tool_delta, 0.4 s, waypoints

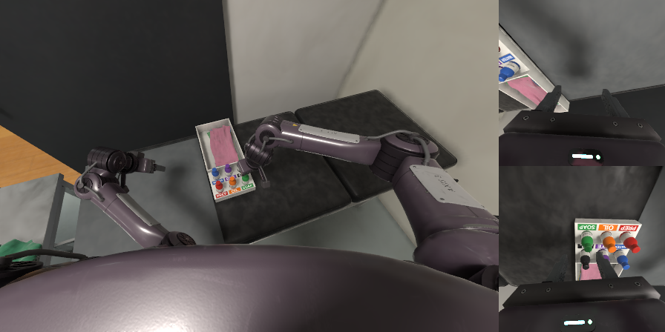R 5 622 362, -12 96 26, -90 0 -44, 54. L -384 605 361, 4 91 42, -100 0 10, 78. Base. Camera 778, 0 85 52, 100 0 0

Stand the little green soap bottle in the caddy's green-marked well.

R526441462503495509519 L500500500500500500500 B500500500
